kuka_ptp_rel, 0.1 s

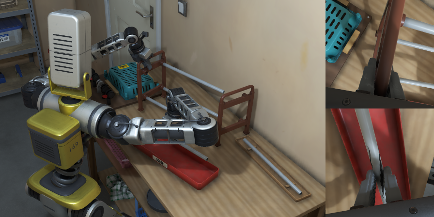R joints 126 74 -125 131 -81 84 -24, 315 -282 124, -4 1 -100, -97 23 5, 15. L joints 89 11 -62 73 63 -97 44, 582 24 258, 42 -13 -90, -19 -98 5, 14. Torso joints 361. Base. Camera -865 -955 1200, 70 43 -56, 53 -85 0

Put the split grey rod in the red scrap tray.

R: PTP_REL {A1 -3.59, A2 -0.09, A3 0.10, A4 -0.07, A5 -2.85, A6 -2.08, A7 0.39}
R: GRIP(0.0)
L: PTP_REL {A1 -0.02, A2 0.06, A3 0.02, A4 0.10, A5 0.01, A6 -0.02, A7 0.03}
L: GRIP(0.0)
